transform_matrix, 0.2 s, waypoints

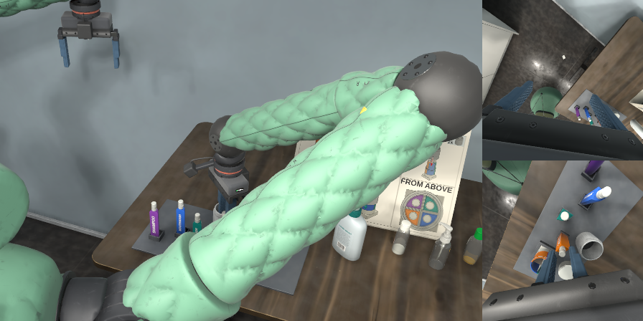R 492 -405 864, 0 0 -100, 92 39 0, 25. L 795 -74 1094, 0 0 -100, 0 -100 0, 110. Camera -445 -336 1661, 82 -8 -57, -6 -100 5
right matrix: -0.389 0.921 0.001 0.492 0.921 0.389 -0.001 -0.405 -0.001 0.000 -1.000 0.864; gripper: 0.025
left matrix: 1.000 0.000 -0.003 0.795 0.000 -1.000 0.002 -0.074 -0.003 -0.002 -1.000 1.094; gripper: 0.110

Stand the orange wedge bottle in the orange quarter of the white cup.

right matrix: -0.389 0.921 0.001 0.491 0.921 0.389 -0.001 -0.405 -0.001 0.001 -1.000 0.864; gripper: 0.001
left matrix: 1.000 0.000 -0.003 0.795 0.000 -1.000 0.003 -0.074 -0.003 -0.003 -1.000 1.094
